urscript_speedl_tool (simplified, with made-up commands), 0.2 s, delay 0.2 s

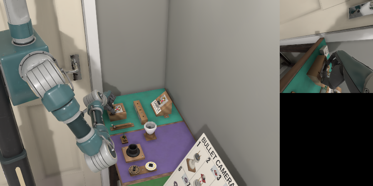R -131 1072 1288, 59 78 20, -32 0 95, 11, tips 18 28 107, 18 64 108, 6 45 62, -10 43 55, -22 42 51. Base. Camera 1115, 0 60 80, 100 0 0

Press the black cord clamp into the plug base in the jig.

speedl(in_tool([-0.012, -0.002, -0.014, 0.00, 0.00, 0.00]), a=5)
rq_move(213)
set_thumb([0.000, -0.010, 0.001])
set_index([0.001, 0.009, 0.001])
set_middle([0.000, 0.000, 0.000])
set_ring([0.000, 0.000, 0.000])
set_little([0.000, 0.000, 0.000])
set_base([0.000, 0.000, 0.00])
